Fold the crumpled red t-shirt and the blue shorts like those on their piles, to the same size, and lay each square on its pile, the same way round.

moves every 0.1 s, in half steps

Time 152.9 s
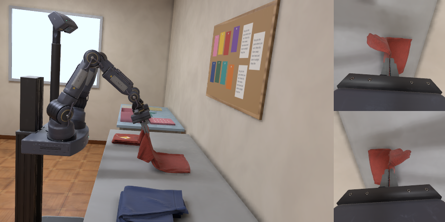C510 R481614656540591505409541489003e397512642 L474614718541591504591459511002e389512707

hold
hold
hold
hold
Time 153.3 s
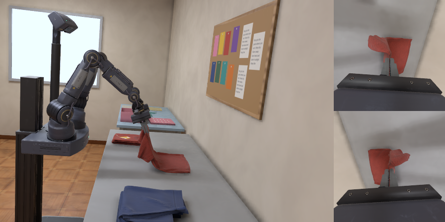C510 R481614656540591505409541489003e397512642 L474614718541591504591459511002e389512707

hold
hold
hold
hold
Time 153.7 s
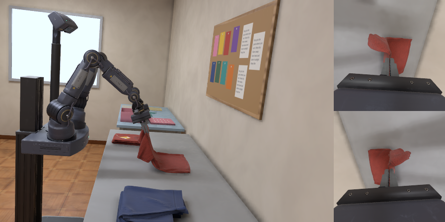C510 R481614656540591505409541489003e397512642 L474614718541591504591459511002e389512707

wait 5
L497500500
R493506499 L493506499
R486514498 L486512498
R479520497500500503500 L479520497500500503500
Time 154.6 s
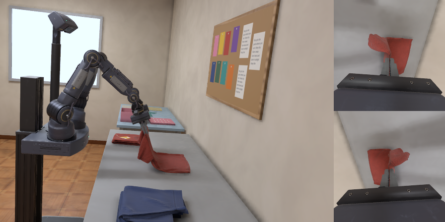C510 R480615655540591505409541489003e397512642 L473615717541591504591459510002e389512707

R476526497499500504500 L474526496
R474530496 L473530498499500504500
R471534496499500504500 L470534498499500504500
R470532498 L470534495499500504500
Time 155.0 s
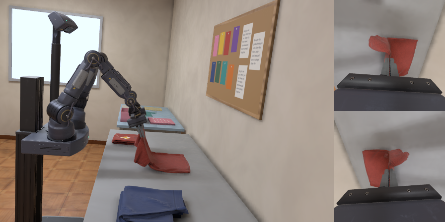C510 R475622655538592504408538489003e398513643 L468622717538592504592461511002e390513708

R469534497499500504500 L467534495500498506500
R471532496499500504500 L470532495
R473532495 L470532495500500503500
R471530496502500504500 L471530496499500504500
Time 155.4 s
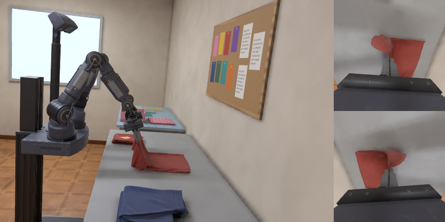C510 R470629654535593504407536489003e399514644 L462629716536593504593464511002e391514707

R470528501502500504500 L474528493498500506500
R471528509505498504500 L475528483495502503500
R472528520507498504500 L477526475493504502500
R472524529509498505500 L478524465490504502500
